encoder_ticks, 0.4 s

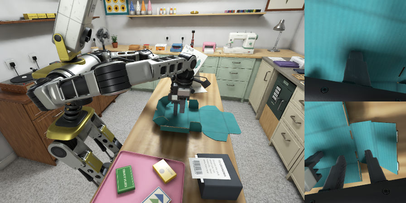R joints 109 16 -109 65 -66 84 -129, 541 -81 144, 1 5 -100, -10 -99 -5, 34. L joints 91 21 -101 72 -77 71 -137, 524 59 15, -1 -21 -98, -10 -97 21, 0. Torso joints 376. Base. Camera 465 -660 514, -9 86 -51, 100 9 -2
3293,2226,812,2787,1301,3007,583,34,3078,2288,893,2871,1172,2851,485,0,376,0,0,2048

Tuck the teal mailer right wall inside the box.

3189,2061,796,2456,1275,3040,435,34,3060,2281,884,2858,1165,2839,479,0,375,0,0,2048
